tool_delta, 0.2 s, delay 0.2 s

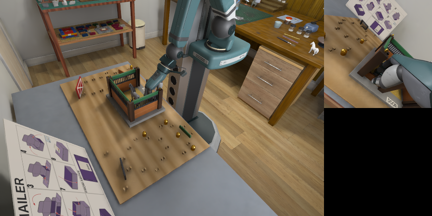R -4 603 670, 1 100 -2, -82 0 -57, 0, tips 15 40 124, 24 55 126, 6 56 125. Base. Camera 653, 4 70 71, 100 -6 0

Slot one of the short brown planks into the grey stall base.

R500500502500500500508t500495500i500505500m500505500
